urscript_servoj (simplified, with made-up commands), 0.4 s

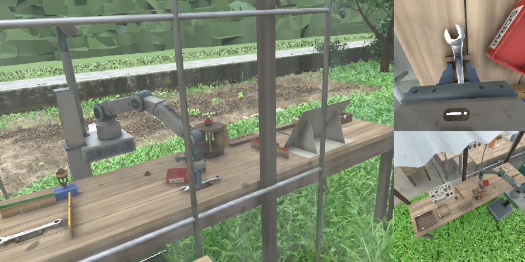R joints 72 72 4 51 -5 57 -65, 290 -646 824, 0 0 -100, 5 100 0, 33. Torso joints 571. Base. Camera -303 -1749 1464, 47 84 -29, 86 -51 -9
servoj([1.2582, 1.2485, 0.0719, 0.8987, -0.0842, 0.9997, -1.1393])
rq_move(178)
set_torso([0.571])
set_base([0.000, 0.000, 0.0000])

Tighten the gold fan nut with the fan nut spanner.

servoj([1.2583, 1.2479, 0.0719, 0.9000, -0.0842, 0.9994, -1.1393])
rq_move(255)
set_base([0.000, 0.000, -0.0004])
